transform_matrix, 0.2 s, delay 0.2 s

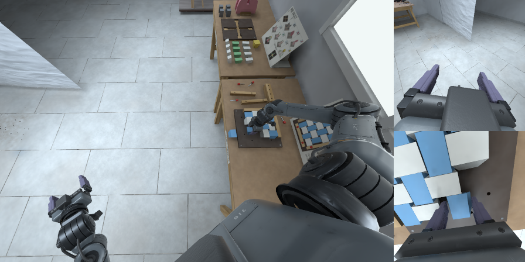R 259 -558 47, 1 0 -100, -81 58 -1, 55. L 484 392 356, 86 25 -44, 20 -96 -17, 94. Base. Head -36 69. Camera 205 -33 926, 29 -21 -93, -59 -81 0
right matrix: -0.583 -0.812 0.005 0.259 -0.812 0.583 -0.003 -0.558 -0.001 -0.006 -1.000 0.047; gripper: 0.055
left matrix: 0.465 0.197 0.863 0.484 -0.064 -0.965 0.254 0.392 0.883 -0.173 -0.436 0.356; gripper: 0.094
base: 0.000 0.000 0.000
head: -0.632 1.200

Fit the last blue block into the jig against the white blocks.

right matrix: -0.582 -0.790 0.191 0.259 -0.813 0.567 -0.130 -0.558 -0.005 -0.231 -0.973 0.060
left matrix: 0.465 0.197 0.863 0.485 -0.064 -0.965 0.254 0.392 0.883 -0.173 -0.436 0.356
